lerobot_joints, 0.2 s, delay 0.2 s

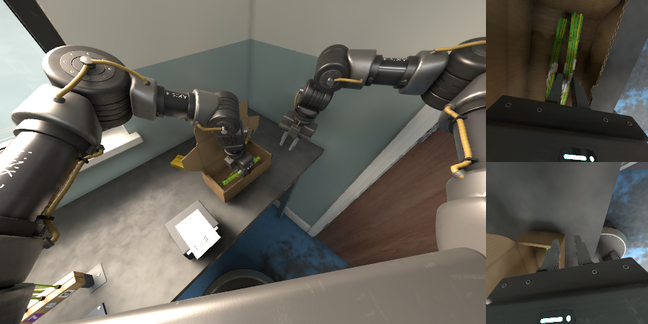R joints 107 39 -106 102 -71 10 14, 555 -247 123, 10 16 -98, -63 -75 -19, 28. L joints 103 -6 -115 89 -55 6 131, 513 -67 52, 11 -17 -98, -82 -57 0, 17. Torso joints 662. Base. Head -9 49. Camera 127 -11 554, 64 -10 -76, -15 -99 0
{"right_j1.pos": 106.5, "right_j2.pos": 38.5, "right_j3.pos": -106.1, "right_j4.pos": 101.8, "right_j5.pos": -70.9, "right_j6.pos": 10.4, "right_j7.pos": 14.2, "right_grip.pos": 26, "left_j1.pos": 103.5, "left_j2.pos": -5.7, "left_j3.pos": -114.6, "left_j4.pos": 89.2, "left_j5.pos": -55.2, "left_j6.pos": 6.2, "left_j7.pos": 131.3, "left_grip.pos": 16, "t1.pos": 661.7, "forward.pos": 0.0, "left.pos": 0.0, "turn_left.pos": 0.0, "pan.pos": -8.6, "tilt.pos": 49.4}

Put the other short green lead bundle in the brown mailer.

{"right_j1.pos": 106.6, "right_j2.pos": 38.5, "right_j3.pos": -106.1, "right_j4.pos": 101.8, "right_j5.pos": -70.9, "right_j6.pos": 10.5, "right_j7.pos": 14.1, "right_grip.pos": 26, "left_j1.pos": 100.1, "left_j2.pos": -6.6, "left_j3.pos": -116.6, "left_j4.pos": 88.0, "left_j5.pos": -53.5, "left_j6.pos": 3.4, "left_j7.pos": 130.9, "left_grip.pos": 30, "t1.pos": 660.9, "forward.pos": 0.0, "left.pos": 0.0, "turn_left.pos": 0.0, "pan.pos": -8.6, "tilt.pos": 49.4}
